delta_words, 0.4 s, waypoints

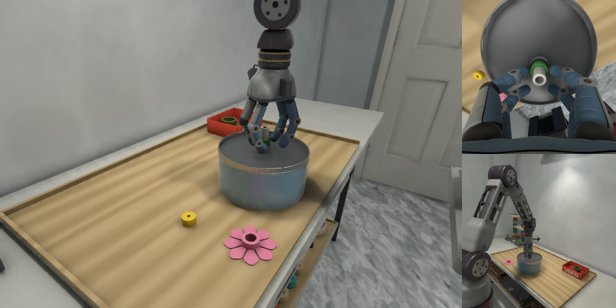R 83 229 537, 1 100 0, 90 0 43, 33, tips 19 -24 146, 18 25 147, -18 23 146, -18 -24 146. Base. Camera 362, 1 44 90, 100 -1 0

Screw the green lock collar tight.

R right 10 away 13 ccw 54 close 1t500500500i500500500m500501500r500500500
